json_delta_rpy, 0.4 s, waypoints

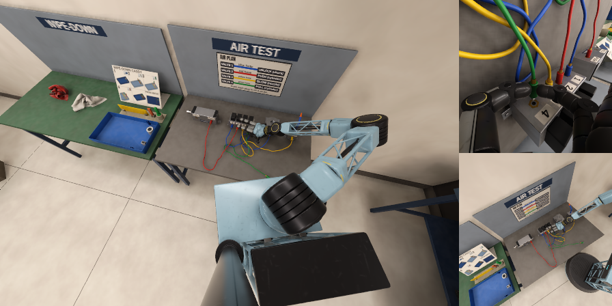R 688 -41 47, 45 59 -67, 28 62 73, 7, tips 0 -19 160, 30 126 156, 0 11 159, -30 126 156. Camera 2 194 1095, 45 -6 -89, -13 -99 0

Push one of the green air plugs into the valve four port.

{"arm": {"position": {"x": 9.8, "y": -3.5, "z": 0.6}, "rotation": {"roll": 0.2, "pitch": 0.2, "yaw": -0.4}, "grip": 0.00, "thumb": {"thumb_x": 0.0, "thumb_y": 13.6, "thumb_z": -8.3}, "index": {"index_x": 0.0, "index_y": 0.5, "index_z": -0.2}, "middle": {"middle_x": 0.0, "middle_y": -14.4, "middle_z": -8.1}, "ring": {"ring_x": 0.0, "ring_y": 0.7, "ring_z": 0.1}}}
